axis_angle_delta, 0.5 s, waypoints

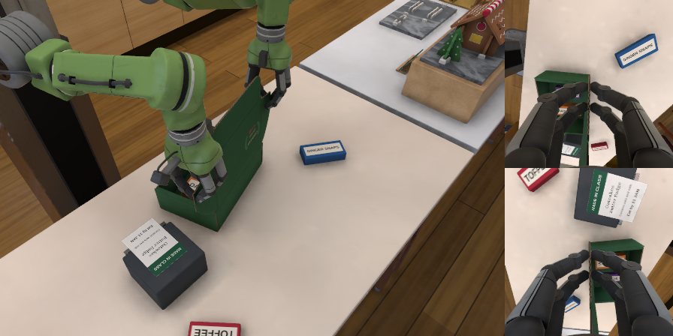R 597 -114 1009, 0 8 -100, -100 -3 0, 1, tips 18 -6 148, 18 11 147, -18 10 148, -18 -7 148. L 568 178 1009, 1 -9 -100, 98 17 0, 2, tips 18 8 147, 18 -9 147, -18 -8 148, -18 9 147. Base. Camera 920 -456 1570, -35 57 -74, 85 52 -1

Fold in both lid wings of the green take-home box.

right position: -1.6 0.3 -0.1; rotation: 0.00 0.00 -1.00 22.9; gripper: 0.1; thumb: 0.0 1.4 -0.7; index: 0.0 -1.5 -0.7; middle: 0.0 -2.0 -1.0; ring: 0.0 1.8 -0.9
left position: -1.5 -0.6 -0.1; rotation: 0.00 0.00 1.00 22.9; gripper: 0.0; thumb: 0.0 -1.4 -0.6; index: 0.0 1.6 -0.7; middle: 0.0 2.0 -1.0; ring: 0.0 -1.5 -0.7
base: 0.0 0.0 0.0
